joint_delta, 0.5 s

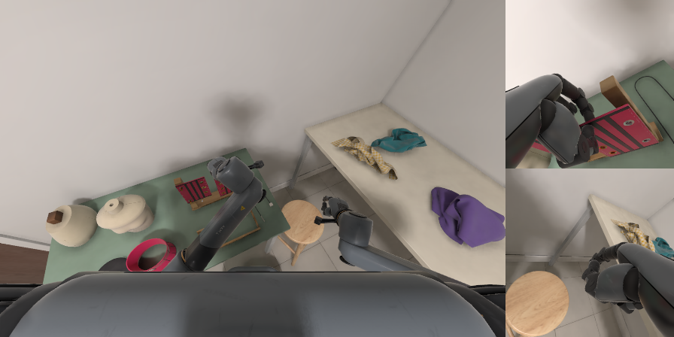R joints -19 69 -44 126 -14 -56 94, 355 -295 908, -1 0 -100, 95 -31 0, 0, tips 35 77 95, 29 110 121, 6 40 65, -13 38 59. L joints -1 5 -42 113 -39 -98 70, 459 105 1027, 7 5 -100, -79 -61 -9, 0, tips 17 -36 107, 24 -50 109, 6 -45 63, -13 -42 57. Torso joints 832. Head 0 56. Camera 121 0 1575, 56 0 -83, 0 -100 0

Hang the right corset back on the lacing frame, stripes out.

Rt500500500i500500499m500500501r500500500 L528536496490521506534500t503485492i499514490m500500500r500501501
